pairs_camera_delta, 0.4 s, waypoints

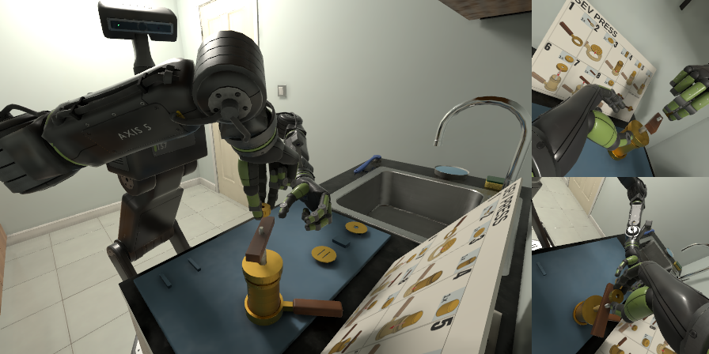R -6 47 401, 3 92 39, 34 -37 86, 19, tips 15 29 124, 24 63 125, 6 63 124, -10 42 56, -22 42 51. L 62 82 495, -58 49 -65, -80 -20 56, 44, tips 15 -17 124, 24 -76 125, 7 -76 125, -10 -40 66, -21 -39 60. Base. Camera 420, -3 -93 -37

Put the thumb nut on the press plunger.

R: position x=-2 y=+5 z=-12 rotation rx=-0.5 ry=-4.5 rz=-1.5 grip=-15 thumb thumb_x=+2 thumb_y=+21 thumb_z=-7 index index_x=-2 index_y=-10 index_z=-3 middle middle_x=+0 middle_y=-9 middle_z=-3 ring ring_x=+0 ring_y=+0 ring_z=+1 little little_x=+0 little_y=+0 little_z=+0 | L: position x=-11 y=+21 z=-8 rotation rx=-2.5 ry=-0.9 rz=+1.6 grip=-1 thumb thumb_x=+0 thumb_y=-1 thumb_z=+1 index index_x=+0 index_y=+0 index_z=+0 middle middle_x=+0 middle_y=+0 middle_z=+0 ring ring_x=+0 ring_y=+0 ring_z=+0 little little_x=+0 little_y=+0 little_z=+0 | base forward=+0 left=+0 turn_left=+0.0
